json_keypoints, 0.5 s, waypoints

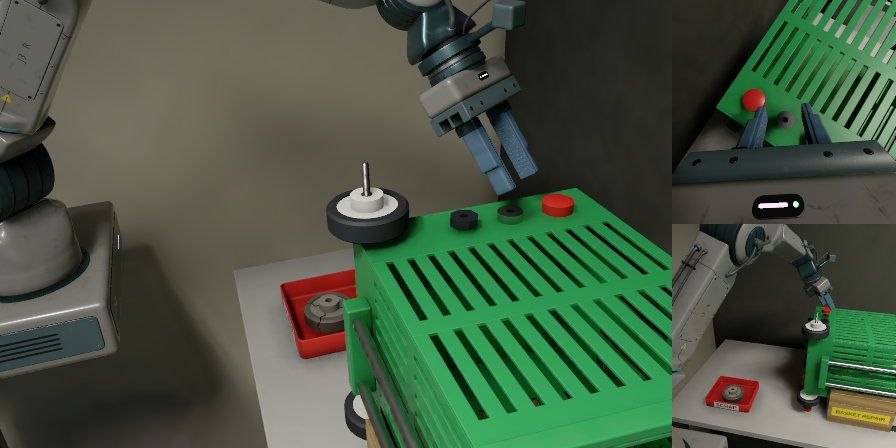R 646 -349 394, 31 -48 -82, -83 -56 1, 42. Base. Camera 307 -927 691, 20 86 -47, 96 -27 -7
{"arm": {"points": [608.3, -291.5, 492.2, 671.3, -331.4, 393.2, 619.8, -366.3, 394.0]}, "base": [0.0, 0.0, 0.000]}

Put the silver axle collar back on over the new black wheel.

{"arm": {"points": [605.4, -290.9, 455.1, 669.5, -330.3, 356.5, 618.1, -365.4, 356.8]}}
